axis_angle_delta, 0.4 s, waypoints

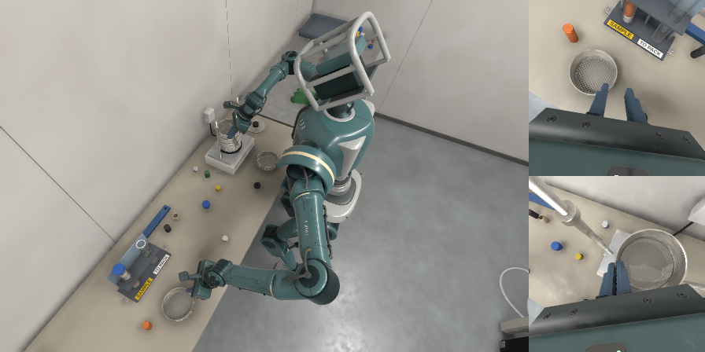R 448 -7 188, 41 31 -86, 58 -82 -1, 3. L 270 587 90, 53 19 -82, 33 -94 -1, 30. Base. Camera -27 731 1085, 22 -55 -81, -90 -43 4

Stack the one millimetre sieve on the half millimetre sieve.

right rotation: 0.67 -0.53 -0.53 0.4; gripper: 2.2
left position: 0.0 0.0 0.0; rotation: 0.21 0.18 -0.96 0.7
base: -0.1 0.0 0.0
